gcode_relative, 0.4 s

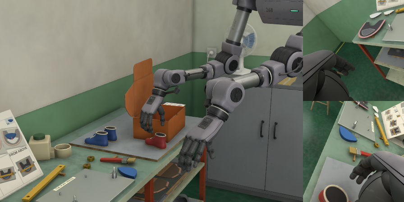R 478 -317 112, -18 -1 -98, 97 19 -18, 60, tips 15 9 125, 24 84 125, 5 84 125, -14 85 121, -36 85 110. L 688 214 197, 0 0 -100, -100 0 0, 96, tips 15 12 123, 26 -105 124, 5 -106 125, -16 -106 122, -40 -102 103. Base. Camera 1412 1066 686, -53 -81 -26, -83 55 -1

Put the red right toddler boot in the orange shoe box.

T1 G91 G1 X-0.5 Y-0.1 Z-3.1 A0.3 B0.3 C-0.5 S60.3
